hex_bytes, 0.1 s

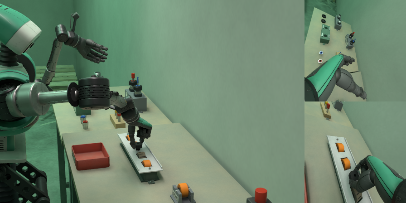R -54 723 1758, 0 100 -1, 56 1 83, 16, tips 16 25 124, 15 68 125, 7 45 62, -10 43 56, -22 42 51. L -212 420 2113, 94 34 -4, 12 -43 -89, 96, tips 15 12 123, 21 -106 124, 4 -106 125, -13 -107 122, -28 -104 102. Base. Camera 796, 0 30 96, 100 -1 0

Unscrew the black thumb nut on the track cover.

7F58088007E87F5667FD2800800800800800800800800800800800800800800800800800800800800800000800800800800800800800800800800800800800800800800800800
